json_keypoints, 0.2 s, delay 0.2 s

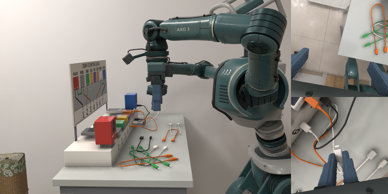R 418 -374 107, 16 -12 -98, -59 -81 0, 12. L 362 319 244, 0 0 -100, 0 -100 0, 110. Base. Camera 311 1211 392, 10 -99 -14, -100 -9 -3
{"right": {"points": [398.9, -359.4, 224.9, 427.8, -360.9, 107.4, 408.9, -386.7, 107.4]}, "left": {"points": [361.9, 319.1, 364.3, 362.0, 254.1, 244.3, 361.8, 384.1, 244.4]}, "base": [0.0, 0.0, 0.000]}

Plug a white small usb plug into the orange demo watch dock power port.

{"right": {"points": [456.5, -342.9, 218.6, 482.3, -336.2, 101.2, 479.3, -356.0, 101.1]}, "left": {"points": [361.9, 319.1, 364.3, 362.0, 254.2, 244.3, 361.8, 384.2, 244.3]}, "base": [0.0, -0.1, 0.000]}
